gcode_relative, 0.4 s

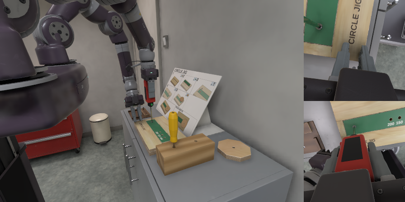R 400 214 984, 1 1 -100, -1 -100 -1, 46. L 335 250 847, 1 -45 -89, -100 -1 0, 20. Base. Camera 192 -465 1183, 29 90 -32, 94 -32 -7

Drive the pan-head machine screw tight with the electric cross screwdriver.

T1 G91 G1 X0.5 Y0.4 Z-1.0 A0.0 B0.0 C0.0 S36.3
T2 G91 G1 X0.0 Y0.0 Z0.0 A0.0 B0.0 C0.0 S19.9
